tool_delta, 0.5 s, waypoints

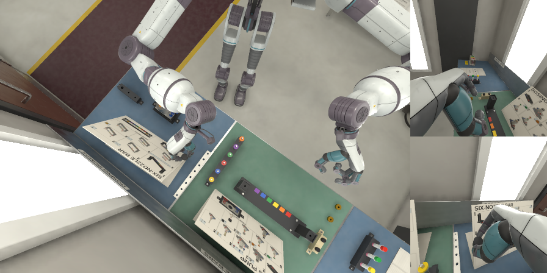R -100 922 87, 12 94 -33, -94 -1 -34, 10, tips 21 37 153, 23 80 154, 9 55 80. L 435 799 1, -37 76 -53, -82 0 57, 25, tips 24 -27 133, 25 -89 136, 9 -55 93. Base. Camera 2014, -1 98 18, 100 1 0

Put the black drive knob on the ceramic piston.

R309525444495499515490t502514496i502486496m500500500 L499500500500500500499t500500500i500500500m500500500 B500500500
